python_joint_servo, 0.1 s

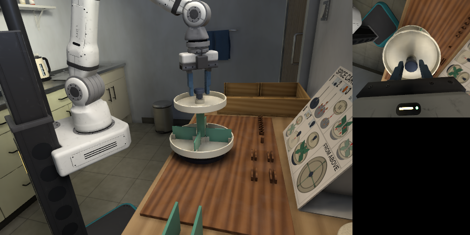R joints 60 11 111 0 58 60, 281 -387 232, -1 1 -100, 86 -50 -1, 42. Torso joints 469. Base. Camera -226 -860 428, 60 71 -38, 74 -67 -8
arm.servo_j([1.051, 0.198, 1.944, -0.004, 1.009, 1.052])
arm.gripper.move(0.042)
torso.move(0.469)
base.move(0.000, 0.000, 0.000)

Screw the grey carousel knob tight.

arm.servo_j([1.052, 0.198, 1.944, -0.001, 1.011, 0.525])
